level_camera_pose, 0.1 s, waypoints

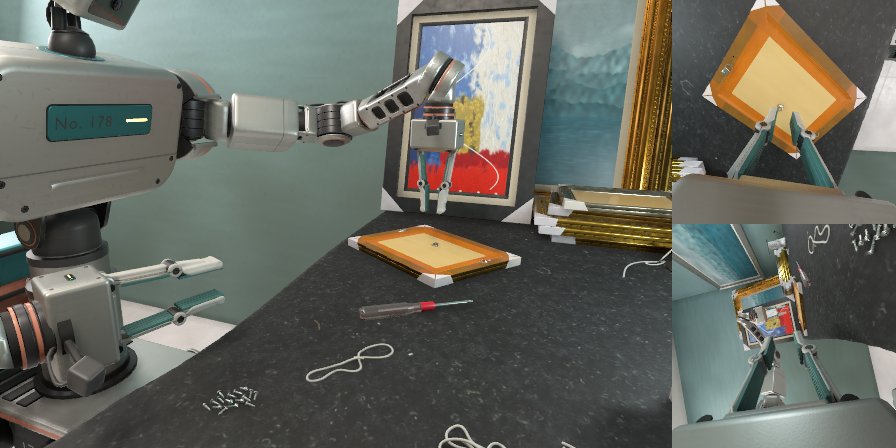R -165 224 529, 72 0 69, 0 100 1, 34. L 212 211 941, 0 100 -1, -86 1 52, 24. Camera 1123, 0 26 96, 100 -1 0
R459556382572500569500600501034 L553553485500600499414501552024

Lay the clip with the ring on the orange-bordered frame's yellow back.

done
